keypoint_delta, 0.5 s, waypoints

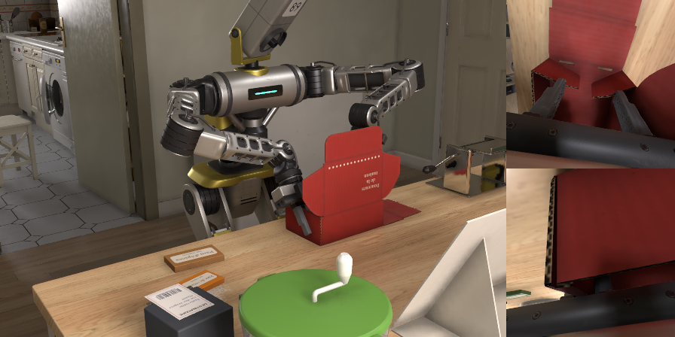R 125 597 1433, 33 81 -49, 83 0 55, 10. L 276 545 1553, 1 100 -2, 52 -2 -86, 70. Base. Camera 1397, -1 29 96, 100 3 0

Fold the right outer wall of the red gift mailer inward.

R500516498504501504496501499 L502515500498502501494498509 B500500500
